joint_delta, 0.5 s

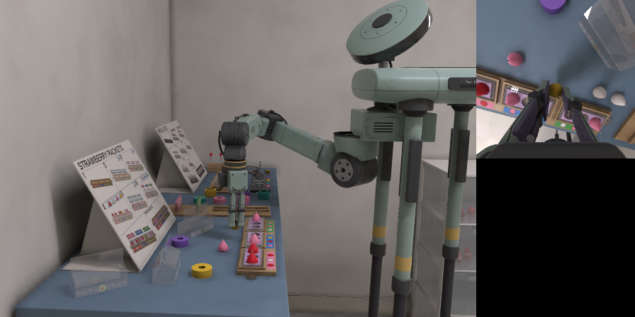R joints 45 106 -79 125 109 -89 62, 582 133 61, 0 0 -100, 33 -94 0, 22. Torso joints 593. Base. Camera 491 1388 447, 6 -98 -16, -100 -7 1

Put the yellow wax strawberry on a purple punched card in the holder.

R494478532516507468314496 B500500500
